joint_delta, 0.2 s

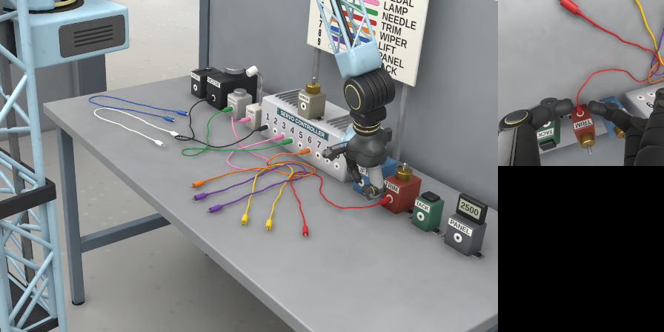R joints 17 73 -28 95 -90 -38 6, 649 -367 96, 26 12 -96, 37 90 21, 22, tips 0 -25 158, 30 125 157, 0 21 160, -30 122 159. Torso joints 805. Camera -596 -1159 866, 65 61 -45, 70 -72 4

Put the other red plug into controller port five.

R488475522577643572524500t500501500i500500500m500501500r500502498
